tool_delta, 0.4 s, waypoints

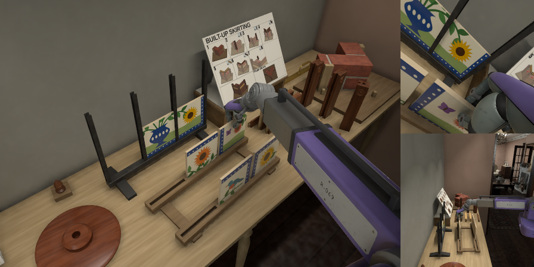R 128 753 875, 6 100 5, -63 0 78, 3, tips 15 38 121, 23 56 121, 8 57 123, -8 28 67, -16 30 59. Base. Camera 904, 0 68 74, 100 0 0

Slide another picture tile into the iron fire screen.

R499500493500500499497t503524488i499493497m497486493r500500498l501500505 B500500500
